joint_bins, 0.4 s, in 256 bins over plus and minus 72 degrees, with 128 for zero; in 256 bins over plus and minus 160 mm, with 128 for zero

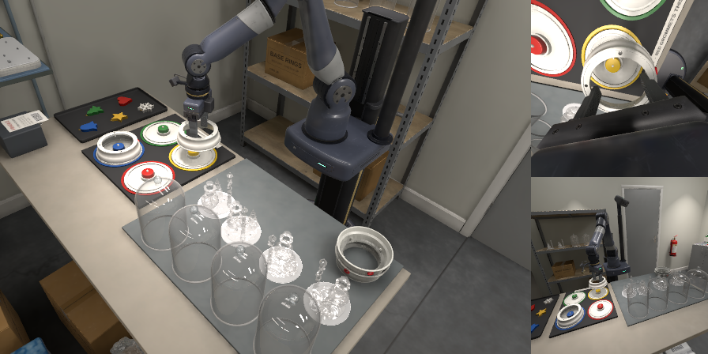R joints 28 33 90 0 57 31, 449 -207 111, 0 0 -100, -86 -52 0, 73. Torso joints 518. Base. Camera 1031 569 763, -58 -49 -65, -69 72 8

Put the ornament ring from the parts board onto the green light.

146 146 101 129 137 141 186 128 128 128 128
